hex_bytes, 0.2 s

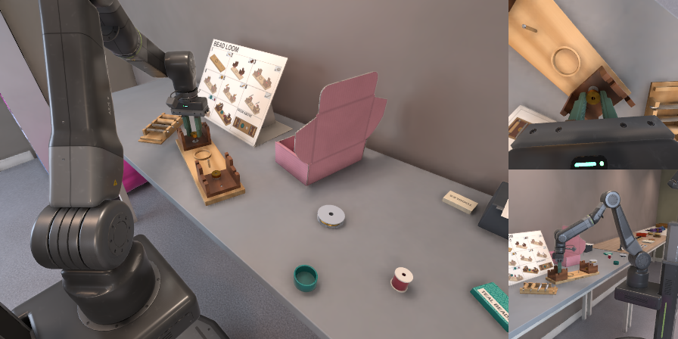R -219 451 829, 0 100 0, -98 0 22, 26. Base. Camera 514, -2 59 80, 100 3 0

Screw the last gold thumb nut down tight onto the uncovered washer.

800805838800800800D96800800800
